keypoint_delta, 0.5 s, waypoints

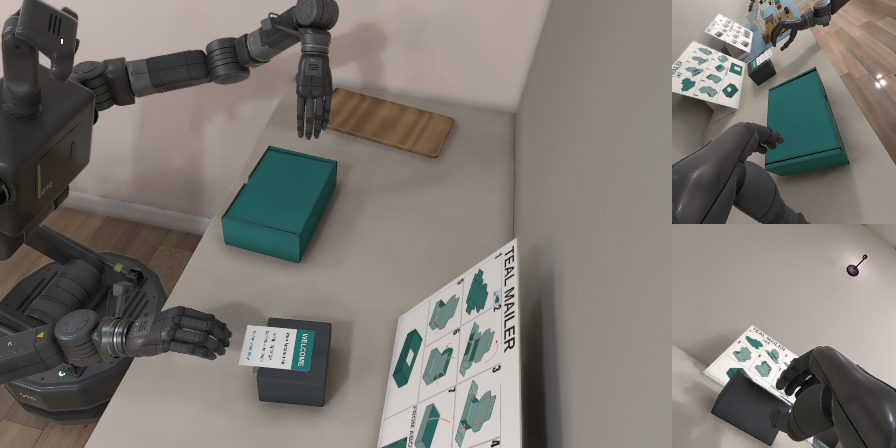R -162 797 510, 88 47 -7, 47 -88 -4, 24, tips 15 28 125, 21 66 125, 4 66 125, -12 67 122, -27 69 109. L -43 724 1053, -6 100 4, -3 -4 100, 96, tips 15 12 123, 21 -106 124, 4 -107 126, -13 -106 122, -28 -104 102. Base. Camera 1674, 3 71 70, 100 -4 0

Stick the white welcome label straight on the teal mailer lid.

R506503500501496499497504499t500500500i500501500m500500500r500500500l500500500 L507495508516492517499508518t500500501i500500500m500500500r500500500l500500500 B501500500
